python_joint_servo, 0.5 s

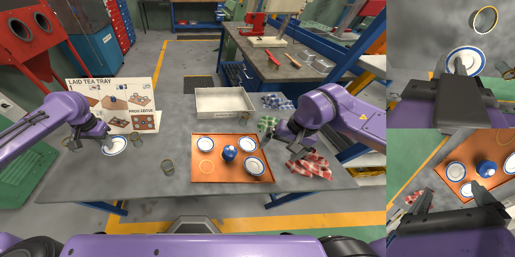R joints 157 79 40 131 69 118 -144, 362 -298 991, 0 0 -100, 46 89 0, 94. L joints 76 83 115 120 -43 -124 78, 416 359 943, 0 0 -100, -2 -100 0, 25. Torso joints 680. Base. Head 0 50. Camera 128 1 1392, 64 0 -77, 0 -100 0
right.servo_j([2.746, 1.376, 0.703, 2.291, 1.210, 2.060, -2.521])
right.gripper.move(0.094)
left.servo_j([1.318, 1.450, 2.002, 2.087, -0.753, -2.165, 1.367])
left.gripper.move(0.025)
torso.move(0.680)
base.move(0.000, 0.000, 0.000)
head.move(0.003, 0.872)

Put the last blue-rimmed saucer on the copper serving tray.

right.servo_j([2.752, 1.384, 0.701, 2.295, 1.203, 2.067, -2.525])
left.servo_j([1.319, 1.443, 2.001, 2.084, -0.755, -2.166, 1.370])
left.gripper.move(0.022)
base.move(0.003, 0.000, 0.038)
